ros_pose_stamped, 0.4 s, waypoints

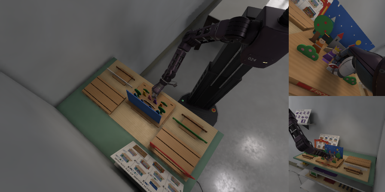R 289 -464 917, 26 -14 -96, 86 -42 29, 12, tips 12 25 105, 21 50 106, 5 51 106, -8 35 49, -19 35 44. Base. Camera 773 -382 1953, -40 -14 -90, -33 94 0
pose: {position: {x: 0.2892, y: -0.4636, z: 0.9171}, orientation: {x: 0.839, y: 0.524, z: 0.075, w: 0.128}}
gripper: {position: 0.0124}
thumb: {thumb_x: 0.0120, thumb_y: 0.0254, thumb_z: 0.1045}
index: {index_x: 0.0211, index_y: 0.0496, index_z: 0.1061}
middle: {middle_x: 0.0054, middle_y: 0.0512, middle_z: 0.1056}
ring: {ring_x: -0.0083, ring_y: 0.0348, ring_z: 0.0487}
little: {little_x: -0.0186, little_y: 0.0351, little_z: 0.0439}
base: {forward: 0.0000, left: 0.0000, turn_left: 0.000}

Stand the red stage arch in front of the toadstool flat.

pose: {position: {x: 0.2995, y: -0.4555, z: 0.9892}, orientation: {x: 0.839, y: 0.524, z: 0.072, w: 0.126}}
gripper: {position: 0.0129}
thumb: {thumb_x: 0.0129, thumb_y: 0.0265, thumb_z: 0.1045}
index: {index_x: 0.0201, index_y: 0.0526, index_z: 0.1051}
middle: {middle_x: 0.0054, middle_y: 0.0518, middle_z: 0.1055}
ring: {ring_x: -0.0082, ring_y: 0.0338, ring_z: 0.0556}
little: {little_x: -0.0176, little_y: 0.0331, little_z: 0.0489}
